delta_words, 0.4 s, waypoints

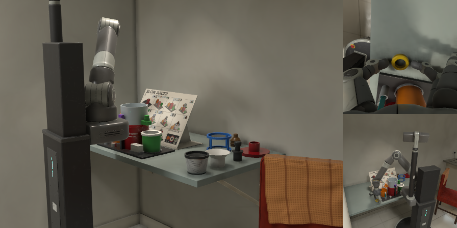R -398 568 2398, 0 100 -1, 60 1 80, 54, tips 0 -40 162, 30 125 157, 0 38 164, -30 125 157. Base. Camera 1317, 0 17 98, 100 1 0

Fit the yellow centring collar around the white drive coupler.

R right 1 down 6 tipaway 0 close 25t500512496i500500500m500486496r500500500 B500500500
